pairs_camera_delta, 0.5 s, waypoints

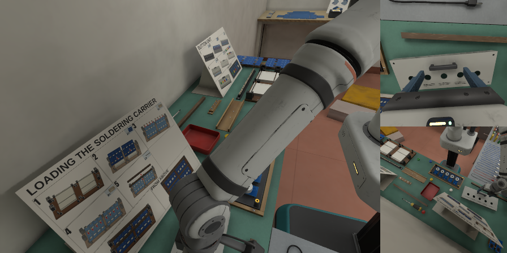R 26 288 428, 6 79 61, -32 59 -74, 98. Base. Camera 1370, -6 -79 -61

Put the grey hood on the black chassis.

position x=+4 y=+26 z=+20 rotation rx=+0.0 ry=-0.4 rz=-0.3
